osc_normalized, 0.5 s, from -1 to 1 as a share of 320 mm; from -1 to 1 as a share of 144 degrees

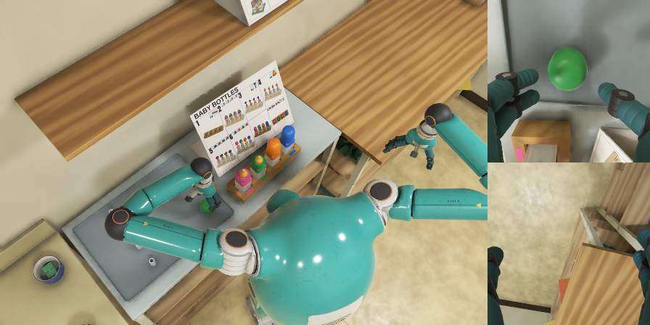R 150 -429 282, 0 0 -100, 75 66 0, 126, tips 0 -75 146, 12 74 147, -12 74 147. L 318 245 83, 0 0 -100, 91 42 0, 58, tips 0 38 145, 12 -37 146, -12 -37 146. Base. Camera -305 346 1453, 46 -18 -87, -34 -94 2

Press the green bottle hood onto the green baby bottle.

[0.000, 0.000, 0.000, 0.000, 0.000, 0.000, -1.00, 0.000, 0.000, 0.000, 0.000, 0.000, 0.000, 0.000, 0.000, 0.000, -0.001, 0.000, -0.033, 0.000, 0.000, 0.000, 0.07, 0.000, 0.000, 0.000, 0.000, 0.000, 0.000, 0.000, 0.000, 0.000, 0.000, 0.000, 0.000]
